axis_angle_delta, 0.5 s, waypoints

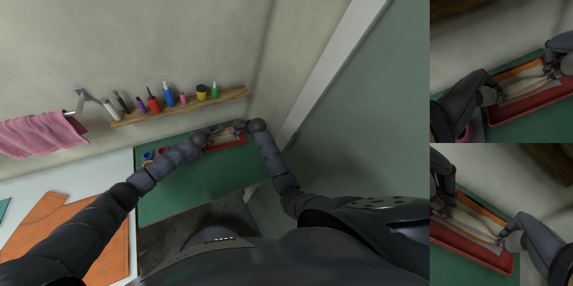R 601 -246 31, 10 8 -99, 99 7 10, 0, tips 15 38 125, 17 51 126, 7 45 63, -10 43 56, -22 42 51. L 584 -112 30, 3 -38 -93, -100 -7 0, 0, tips 15 -43 126, 16 -57 127, 6 -46 63, -11 -43 56, -22 -42 51. Base. Camera 122 -17 652, 58 -14 -81, -23 -97 0

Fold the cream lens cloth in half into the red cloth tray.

right position: -0.4 0.0 2.8; gripper: 0.0; thumb: 0.3 2.6 -1.1; index: 0.5 -2.3 -1.1; middle: 0.0 0.0 0.1; ring: 0.0 0.0 0.0; little: 0.1 -0.1 0.0
left position: -0.6 -0.1 2.8; rotation: 0.15 -0.98 -0.09 5.4; thumb: 0.3 -2.8 -1.2; index: 0.6 2.7 -1.2; middle: 0.0 0.0 0.0; ring: 0.0 0.0 0.0; little: 0.0 0.0 0.0
base: 0.0 0.0 0.0
